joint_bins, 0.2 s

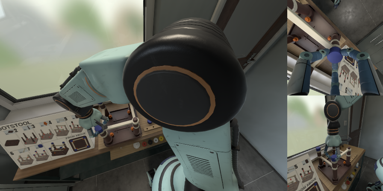R joints -48 19 104 -5 53 -52, 317 350 244, 0 0 -100, -22 98 0, 33, tips 0 -24 146, 20 12 144, -22 12 145. Torso joints 313. Base. Camera 44 187 743, 63 -19 -75, -29 -96 0

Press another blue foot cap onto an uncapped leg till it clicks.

128 128 128 128 128 128 49 128 108 138 150 141 142 104 142 143 128 128 128 128
